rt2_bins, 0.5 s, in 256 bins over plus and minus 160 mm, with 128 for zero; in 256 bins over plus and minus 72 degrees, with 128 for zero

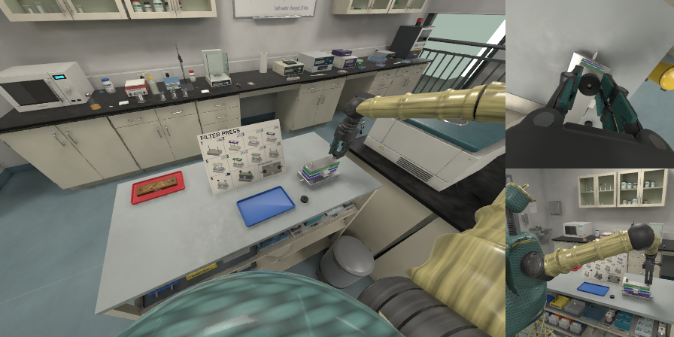R 684 -601 149, 0 1 -100, -95 -30 -1, 33. Base. Head -14 44. Camera 130 -22 688, 70 -17 -70, -24 -97 0

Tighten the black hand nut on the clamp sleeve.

0 129 128 128 127 128 27 254 128 128 128 128 128
